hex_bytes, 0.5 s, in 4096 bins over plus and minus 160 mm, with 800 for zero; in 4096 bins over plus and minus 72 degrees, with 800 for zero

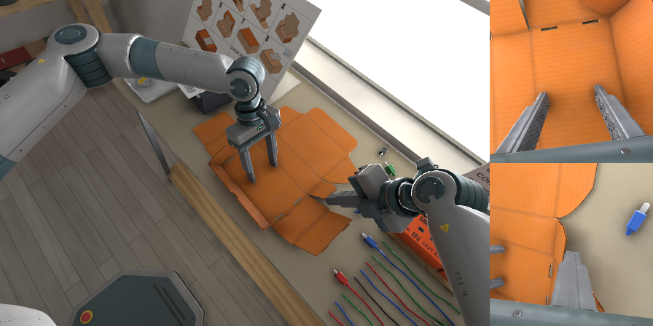R 271 552 197, -24 93 29, 59 38 -71, 0. L 102 582 287, 27 90 -33, -77 0 -64, 69. Base. Camera 601, 8 88 46, 100 -9 0

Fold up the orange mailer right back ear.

8086F485C8E27FC800FFF7FC7FE800800800800771800800800
